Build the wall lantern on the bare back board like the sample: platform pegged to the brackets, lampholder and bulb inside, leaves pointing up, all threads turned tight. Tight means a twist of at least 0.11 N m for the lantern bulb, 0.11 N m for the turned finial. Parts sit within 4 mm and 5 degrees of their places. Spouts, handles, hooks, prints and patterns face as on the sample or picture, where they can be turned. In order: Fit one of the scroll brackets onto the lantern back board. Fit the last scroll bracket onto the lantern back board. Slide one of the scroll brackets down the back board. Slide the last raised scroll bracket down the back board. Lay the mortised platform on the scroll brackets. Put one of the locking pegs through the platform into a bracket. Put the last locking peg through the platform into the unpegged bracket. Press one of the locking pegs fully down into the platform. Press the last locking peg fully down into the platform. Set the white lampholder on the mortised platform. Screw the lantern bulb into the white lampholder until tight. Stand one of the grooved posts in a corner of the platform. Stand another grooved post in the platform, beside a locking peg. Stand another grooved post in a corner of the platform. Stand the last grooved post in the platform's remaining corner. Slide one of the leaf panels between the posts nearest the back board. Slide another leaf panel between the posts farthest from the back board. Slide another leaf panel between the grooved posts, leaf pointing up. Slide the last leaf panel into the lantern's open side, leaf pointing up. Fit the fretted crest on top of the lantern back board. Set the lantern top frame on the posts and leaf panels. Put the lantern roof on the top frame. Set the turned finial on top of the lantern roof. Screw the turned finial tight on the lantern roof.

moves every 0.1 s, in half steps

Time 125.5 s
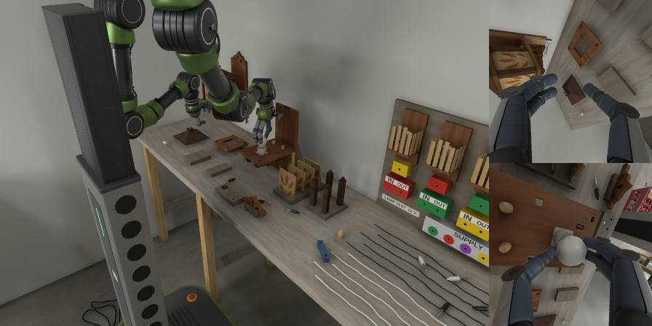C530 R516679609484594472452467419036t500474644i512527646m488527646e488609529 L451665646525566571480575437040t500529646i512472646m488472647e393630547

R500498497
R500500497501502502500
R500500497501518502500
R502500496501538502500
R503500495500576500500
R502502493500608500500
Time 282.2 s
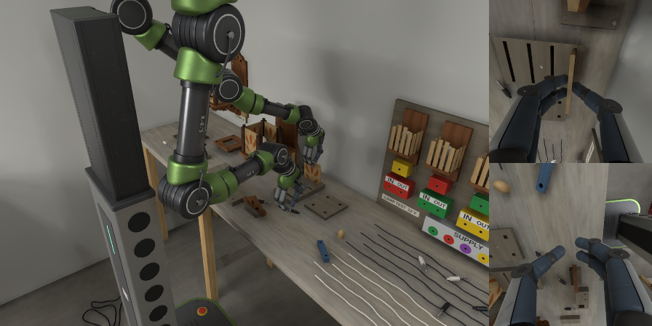C530 R536692506501600500420501440015t500483645i512515646m488515646e464627431 L571698591500600500580500560003t500510646i512489647m488489647e483601559

Lt500484491i500512494m500512494
L496498498t500479488i500516492m500516492
hold
hold
Lt500481490
hold
L497496500
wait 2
L496496498
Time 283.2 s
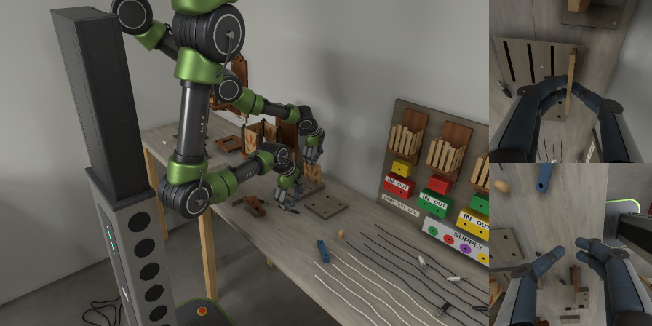C530 R536692506501600500420501440015t500483645i512515646m488515646e464627431 L571698591500600500580500560000t500508645i512490646m488490646e483602559

hold
hold
hold
Rt500495500i500505500m500505500 L497484500
Rt500489500i500511500m500511500 L497472500
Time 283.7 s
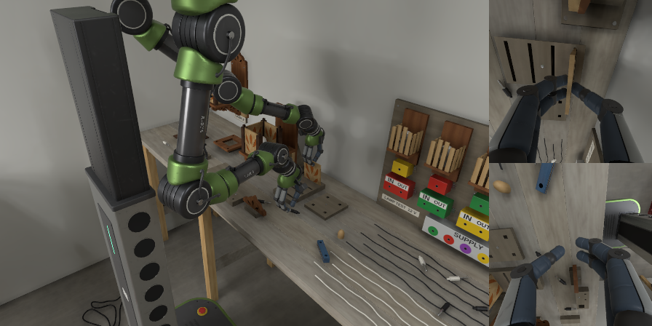C530 R536692506501600500420501440019t500481645i512517646m488517646e464627431 L571697591500600500580500560000t500508645i512490646m488490646e482602559

L496456501499496498500
L494450500495492497500
L496446495485478495500
L497450490474462491500
L498450483463446487500
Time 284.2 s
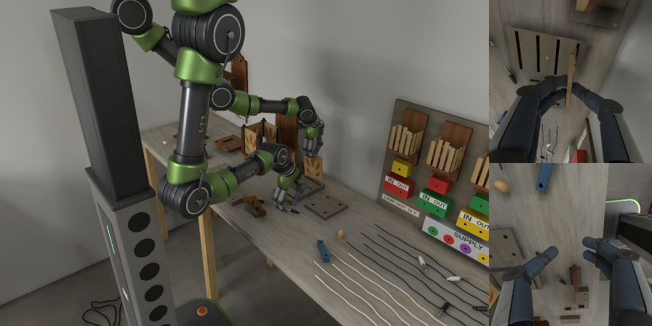C530 R536692506501600500420501440037t500472645i512526646m488526646e464627431 L570688590503600492572503569000t500508645i512490646m488490646e476608558

L499450472457436484500
L500448463454430484500
L499448453452428483500
L500448450450426482500
L498452449450426482500
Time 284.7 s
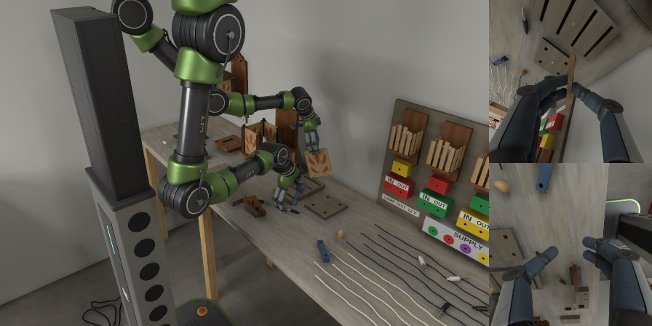C530 R536692506501600500420501440037t500472645i512526646m488526646e464627431 L571679582524592469536522591000t500508645i512490646m488490646e470613558

L501452452450426482500
L499454453449426483500
L500452457449426483500
L499450459449428483500
L499448462450428482500
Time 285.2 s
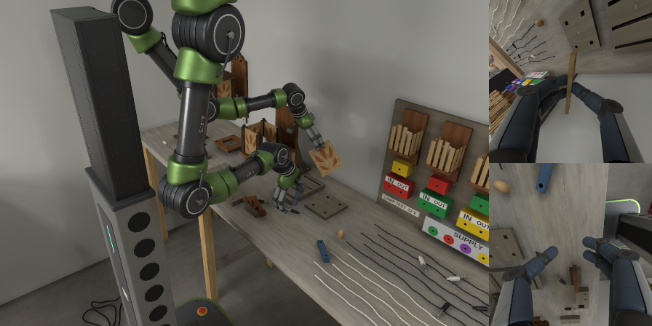C530 R536692506501600500420501440037t500472645i512526646m488526646e464627431 L572670574549577459499547588000t500508645i512490646m488490646e462618555

L500448463450428482500
L500444463450426482500
L501440465450426482500
L501436465450426482500
L503434463450426482500
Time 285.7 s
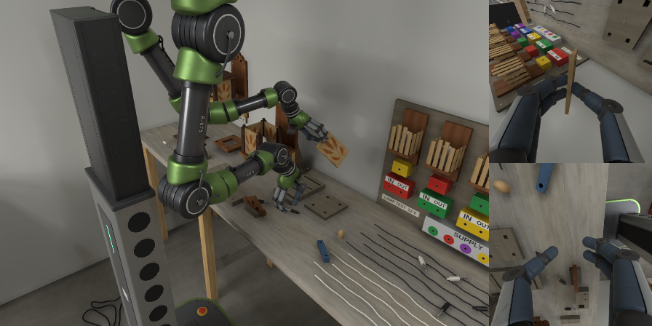C530 R536692506501600500420501440037t500472645i512526646m488526646e464627431 L574658567578555470467576556000t500508645i512490646m488490646e454623551

L503430461450426482500
L505430459450428482500
L505430459452430483500t500482491i500516493m500516493
L506432461454434484500
L504442465461444486500
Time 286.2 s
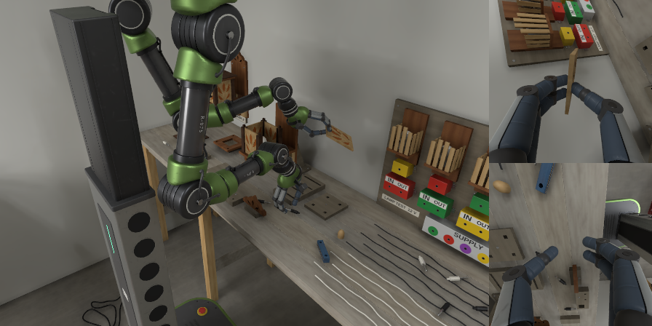C530 R536692506501600500420501440037t500472645i512526646m488526646e464627431 L575646560591541493460590516000t500508645i512490646m488490646e449626546

L502454472470456489500
L500470484481472493500
L498484491
L497492497495494497500
hold
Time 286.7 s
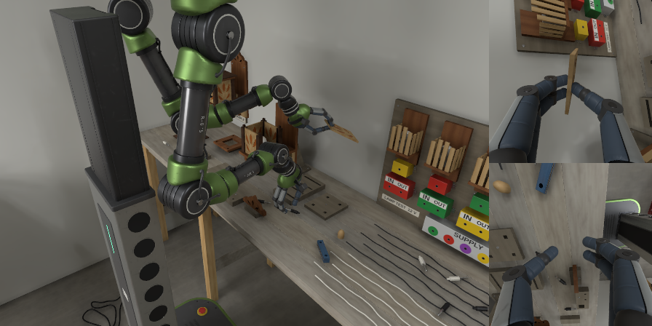C530 R536692506501600500420501440037t500472645i512526646m488526646e464627431 L576640557593537506463593495000t500508645i512490646m488490646e448626544

hold
hold
hold
hold
L498500501
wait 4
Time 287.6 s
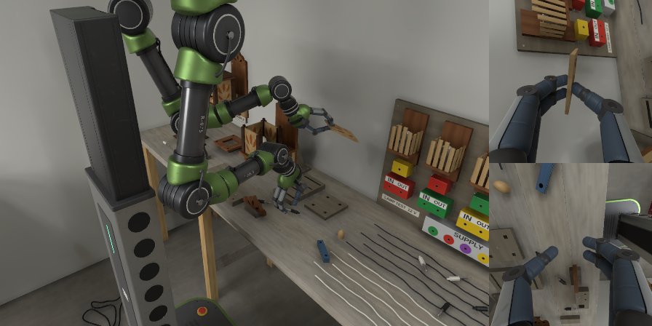C530 R536692506501600500420501440037t500472645i512526646m488526646e464627431 L576640557593537506464593494000t500508645i512490646m488490646e448626544

B500503500
B500513500
B500527500
L492498507500500500500 B500542500
B500552500
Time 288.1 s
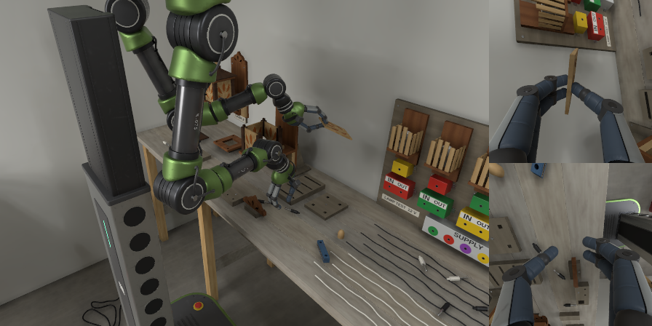C530 R530692514500600501420501440037t500472645i512526646m488526646e459627439 L569640566593537506463593495000t500508645i512490646m488490646e442626552

B500560500
B500563500
B500562500
B500556500
B500547501
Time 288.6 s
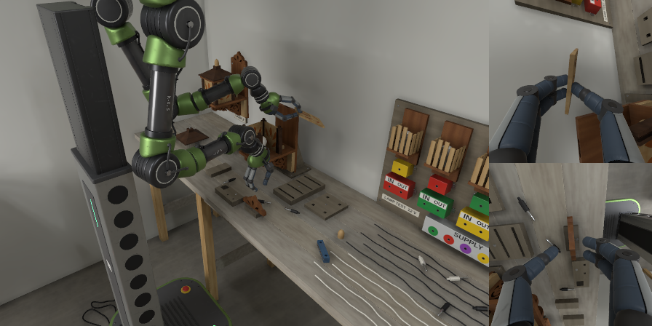C530 R512692539501600500420501440037t500472645i512526646m488526646e440627463 L551640590593537506464593494000t500508645i512490646m488490646e424626576

B500536501
B500522500
hold
hold
Lt500483491i500516492m500517492
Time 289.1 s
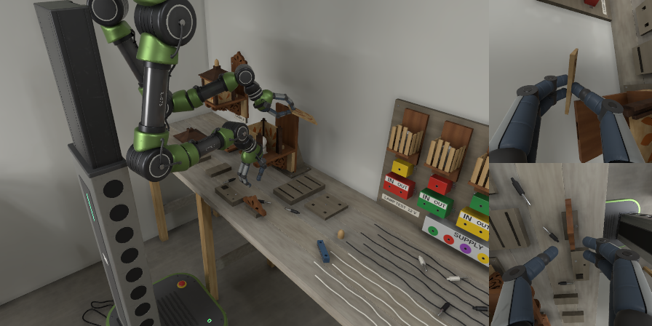C530 R506692546501600500420501440037t500472645i512526646m488526646e434627472 L545640598593537506463593495000t500508645i512490646m488490646e418626585

hold
hold
hold
hold
hold
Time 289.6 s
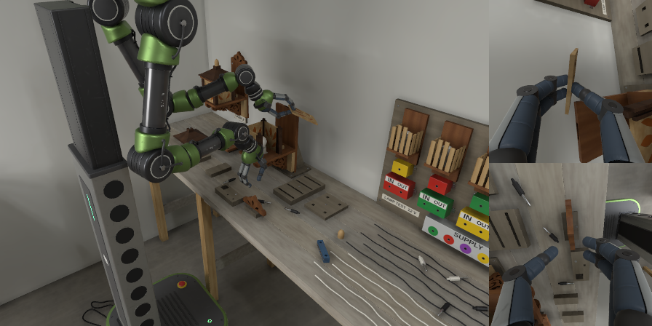C530 R506692546501600500420501440037t500472645i512526646m488526646e434627471 L545640598593537506463593495000t500508645i512491646m488491646e417626585

hold
hold
L484482487493490501500
L466464479483480502500
L450446469470462502500
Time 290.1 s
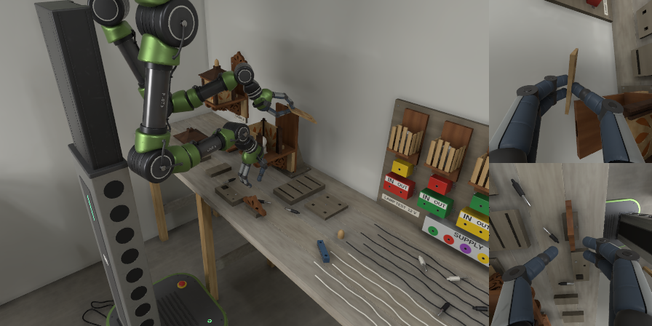C530 R506692546500600500420500440037t500472645i512526646m488526646e434627472 L543638596592538510463592488000t500508645i512491646m488491646e417626584

L443438464457450502500
L447442466450438506500
L457448471444434508500
L469460479444430511500
L477468488442430513500
